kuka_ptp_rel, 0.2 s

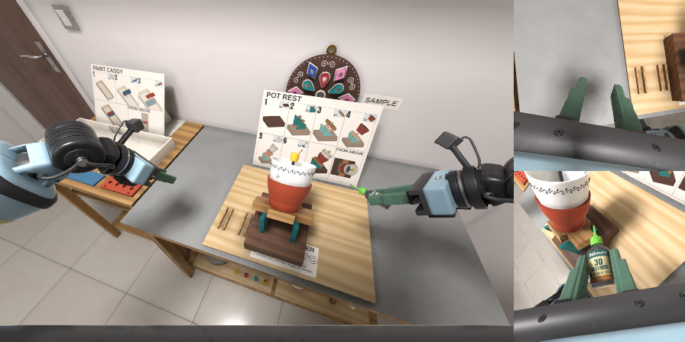R joints 58 84 -36 131 -85 49 8, 425 -269 998, 39 57 -72, 61 -75 -26, 29. L joints 85 62 -63 116 -109 66 16, 526 249 955, 43 -32 -85, -59 -81 0, 34. Torso joints 435. Base. Head 0 47. Camera 178 0 1345, 68 0 -73, 0 -100 0

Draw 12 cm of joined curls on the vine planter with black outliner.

R: PTP_REL {A1 7.26, A2 -10.28, A3 0.12, A4 4.08, A5 -12.01, A6 13.06, A7 23.39}
R: GRIP(28.2)
L: PTP_REL {A1 0.00, A2 -0.02, A3 -0.01, A4 -0.07, A5 0.02, A6 -0.01, A7 -0.05}
